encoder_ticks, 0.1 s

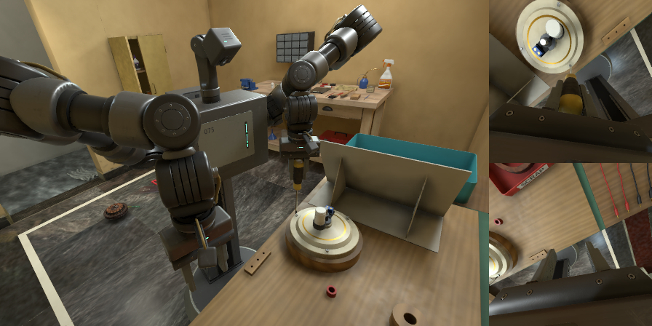R joints 135 33 -126 111 -69 31 -18, 490 -271 247, 1 0 -100, 0 -100 0, 56. L joints 136 17 -108 135 -55 28 -8, 349 113 238, 0 0 -100, -62 -79 0, 29. Torso joints 690. Base. Camera 783 -356 634, -74 47 -48, 57 82 -7
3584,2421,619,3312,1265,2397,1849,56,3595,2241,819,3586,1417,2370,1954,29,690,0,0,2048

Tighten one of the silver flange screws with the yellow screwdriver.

3584,2422,619,3313,1266,2396,1849,56,3598,2237,817,3585,1422,2370,2333,0,690,0,0,2048
